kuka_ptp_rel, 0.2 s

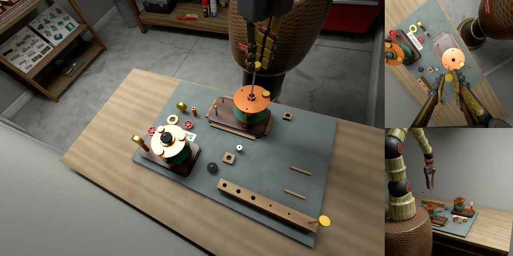R joints -28 -9 45 97 0 46 -51, 441 223 340, 0 0 -100, -98 19 0, 22. Torso joints 409. Base. Camera 753 421 668, -22 -47 -85, -72 67 -19

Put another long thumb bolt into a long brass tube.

PTP_REL {A1 1.36, A2 -2.77, A3 0.29, A4 3.02, A5 -0.39, A6 -0.41, A7 -9.33}
GRIP(12.5)
